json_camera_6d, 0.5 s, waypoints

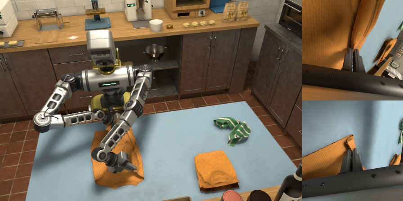R -144 172 1548, 72 45 53, 67 -65 -35, 3. L -90 347 1320, 73 45 52, 66 -66 -36, 4. Base. Camera 1932, -2 -79 -62
{"right": {"position": [-0.144, 0.172, 1.548], "rotation": [-0.188, -0.605, 0.773, 0.673, -0.653, -0.348], "gripper": 0.003}, "left": {"position": [-0.090, 0.347, 1.320], "rotation": [-0.184, -0.604, 0.775, 0.662, -0.659, -0.357], "gripper": 0.004}, "base": [0.000, 0.000, 0.000]}

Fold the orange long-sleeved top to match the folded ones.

{"right": {"position": [-0.149, 0.172, 1.547], "rotation": [-0.188, -0.606, 0.773, 0.671, -0.654, -0.349], "gripper": 0.002}, "left": {"position": [-0.102, 0.350, 1.320], "rotation": [-0.184, -0.604, 0.775, 0.662, -0.659, -0.357], "gripper": 0.003}, "base": [0.000, 0.000, 0.000]}
